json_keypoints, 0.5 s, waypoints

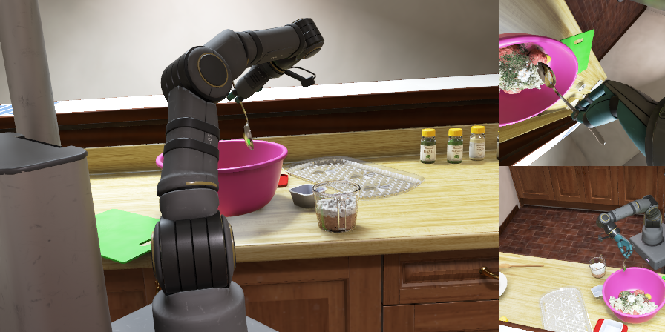R 456 314 283, 37 86 -34, -88 21 -42, 0, tips 14 33 104, 17 43 106, 4 41 105. Camera -325 -519 414, 67 70 -25, 71 -70 -6
{"arm": {"points": [411.3, 210.3, 324.4, 464.4, 311.9, 287.4, 446.7, 316.1, 279.1], "thumb": [13.6, 32.9, 104.1], "index": [17.2, 43.1, 105.7], "middle": [4.4, 41.1, 104.5]}}

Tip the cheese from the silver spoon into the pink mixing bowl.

{"arm": {"points": [439.7, 101.1, 318.1, 493.9, 185.2, 251.1, 478.3, 183.1, 238.8], "thumb": [14.6, 54.9, 94.1], "index": [16.3, 28.5, 99.2], "middle": [4.3, 30.6, 98.8]}}
